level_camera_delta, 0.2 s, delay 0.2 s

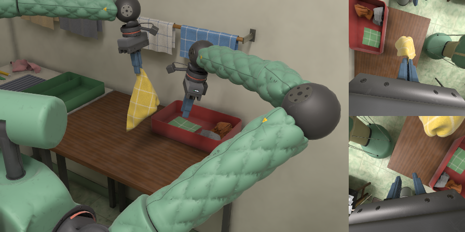R 47 633 1185, -23 97 0, -8 -2 100, 30. L -117 531 1297, 15 98 -9, -54 1 -84, 2. Camera 903, 1 48 88, 100 -2 0

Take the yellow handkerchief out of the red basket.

R501504497508473487500 L499498499501500502501
